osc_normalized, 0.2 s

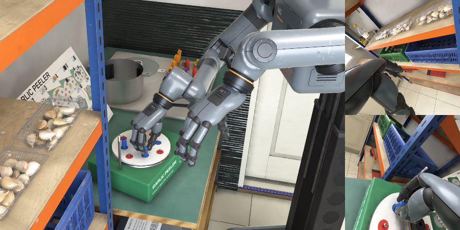R 534 86 120, 9 5 -99, 84 53 10, 8, tips 17 34 123, 25 59 125, 6 57 125, -14 43 56. L 428 430 385, 0 -1 -100, -87 -50 1, 96, tips 17 13 122, 29 -106 123, 6 -107 125, -18 -107 121. Base. Camera 593 1201 958, -10 -83 -54, -99 10 3

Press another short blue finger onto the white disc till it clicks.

[0.000, 0.000, 0.000, 0.000, 0.000, 0.000, 0.81, 0.000, -0.011, -0.001, 0.000, 0.012, -0.005, 0.000, 0.014, -0.006, 0.000, 0.000, 0.000, 0.000, 0.000, 0.000, 0.000, 0.000, 0.000, -1.00, 0.000, 0.000, 0.000, 0.000, 0.000, 0.000, 0.000, 0.000, 0.000, 0.000, 0.000, 0.000, 0.000, 0.000, 0.000]
